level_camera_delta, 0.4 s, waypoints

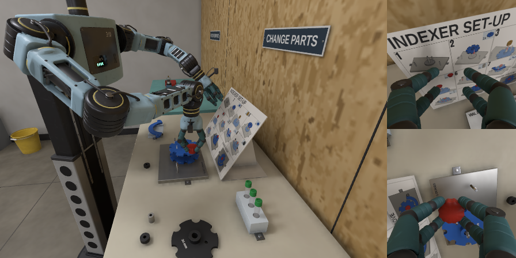R -11 398 665, 0 100 0, -100 0 4, 20, tips 19 -18 130, 19 18 131, -19 19 131, -19 -19 131. L 116 298 943, 64 76 -11, -17 0 -99, 39, tips 19 27 131, 19 -28 131, -19 -27 131, -19 28 131. Base. Camera 1378, -1 44 90, 100 1 0

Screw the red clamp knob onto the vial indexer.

R465486585501424501486t500508497i500485495m500486495r500516494 L500500500501501500499t500500500i500499500m500500501r500500500 B500501500
